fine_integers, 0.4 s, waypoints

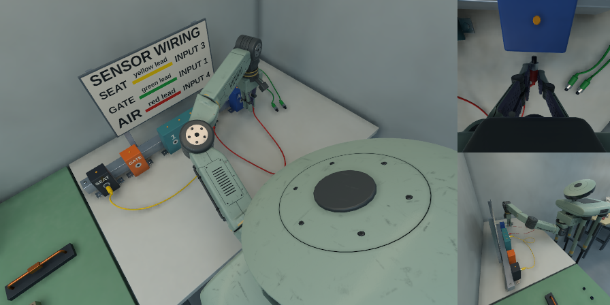R 710 -348 60, 0 0 -100, 4 -100 0, 13. Base. Camera 113 155 771, 52 -32 -79, -62 -78 -9
70970,-34775,6028,31390,630,11,1310,0,0,0

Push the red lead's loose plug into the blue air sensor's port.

71736,-34778,6167,31389,643,9,43,-6,0,-1
